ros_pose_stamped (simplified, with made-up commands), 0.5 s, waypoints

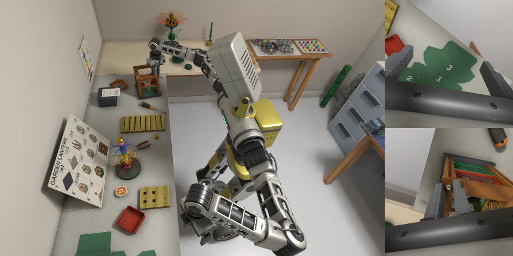R 355 -646 988, 0 0 -100, 86 51 0, 15. L 335 396 1140, 0 0 -100, -33 94 0, 110. Base. Camera 431 640 1925, -17 -63 -76, -98 20 5
right_pose: {position: {x: 0.3549, y: -0.6456, z: 0.9875}, orientation: {x: 0.493, y: 0.870, z: 0.000, w: 0.000}}
right_gripper: {position: 0.0155}
left_pose: {position: {x: 0.3347, y: 0.3961, z: 1.1398}, orientation: {x: -0.169, y: 0.986, z: -0.002, w: 0.002}}
left_gripper: {position: 0.1100}
base: {forward: 0.0000, left: 0.0000, turn_left: 0.000}

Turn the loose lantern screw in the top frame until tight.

right_pose: {position: {x: 0.3549, y: -0.6456, z: 0.9875}, orientation: {x: -0.043, y: 0.999, z: 0.001, w: 0.001}}
